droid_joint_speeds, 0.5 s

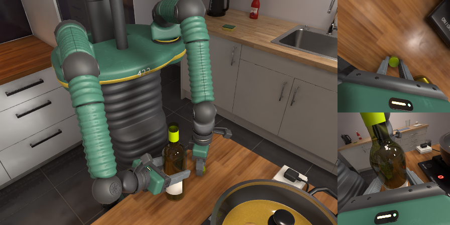R joints 11 80 -3 59 60 86 36, 549 -83 124, -16 89 -42, 98 18 0, 72. L joints -17 66 3 83 -5 31 63, 525 39 15, 0 0 -100, 65 -76 0, 32. Torso joints 891. Base. Camera 1022 -396 774, -68 42 -61, 54 84 -3

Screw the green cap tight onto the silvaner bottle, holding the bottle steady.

[0.00, 0.00, 0.00, 0.00, 0.00, 0.00, 0.00, 0.44, 0.20, -0.09, 0.30, 0.06, -0.48, 0.10, 0.46, 1.00, 0.002, 0.000, 0.000, 0.000]
